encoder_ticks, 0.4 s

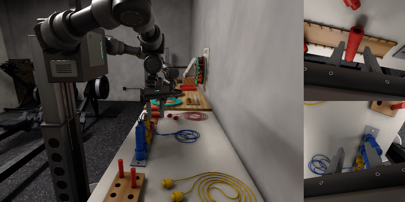R joints 104 32 -118 121 -70 -2 -118, 447 -245 227, 3 -7 -100, -91 -42 0, 46. L joints 80 31 -117 81 -71 10 -45, 456 312 70, -34 3 -94, -9 -100 0, 42. Torso joints 836. Base. Camera 473 -924 474, -6 96 -26, 100 5 -2
3228,2407,701,3430,1253,2020,708,46,2959,2401,718,2973,1239,2165,1538,42,836,0,0,2048

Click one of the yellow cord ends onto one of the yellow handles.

3160,2494,654,3220,1257,2025,870,46,2962,2403,719,2977,1237,2166,1539,42,833,0,0,2048
